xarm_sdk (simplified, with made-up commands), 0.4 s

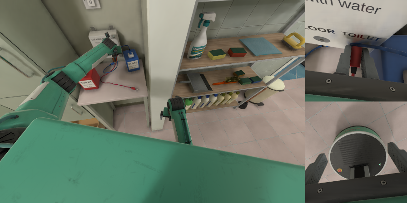R 420 -55 880, 0 0 -100, 0 -100 0, 110. L 855 450 1025, 64 23 -73, 34 -94 0, 18. Base. Camera 123 15 1576, 51 9 -85, 18 -98 0
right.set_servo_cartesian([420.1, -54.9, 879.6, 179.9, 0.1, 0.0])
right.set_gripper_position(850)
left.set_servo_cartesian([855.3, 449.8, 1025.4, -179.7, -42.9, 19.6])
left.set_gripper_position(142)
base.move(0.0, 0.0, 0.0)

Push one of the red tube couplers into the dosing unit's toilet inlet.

right.set_servo_cartesian([419.7, -55.1, 879.5, 179.9, 0.2, 0.0])
left.set_servo_cartesian([849.1, 447.5, 1024.7, -179.7, -42.8, 19.6])
left.set_gripper_position(258)
base.move(-0.4, -0.2, 0.0)
